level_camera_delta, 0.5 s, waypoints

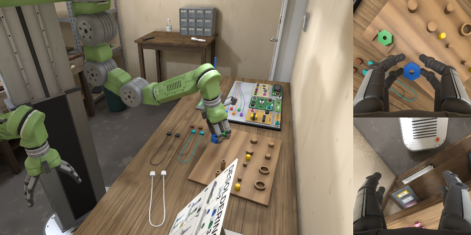R -414 586 554, 0 100 0, 78 0 63, 126, tips 18 -74 147, 18 74 147, -18 74 147, -18 -74 147. L 155 541 767, 25 96 7, 27 0 -96, 28, tips 18 22 147, 18 -22 147, -18 -26 148, -18 26 148. Base. Camera 1427, -1 51 86, 100 3 0

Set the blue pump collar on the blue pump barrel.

R500500500500500500500 L508436610500485501501t500500500i500499500m500509497r500491497 B500500500
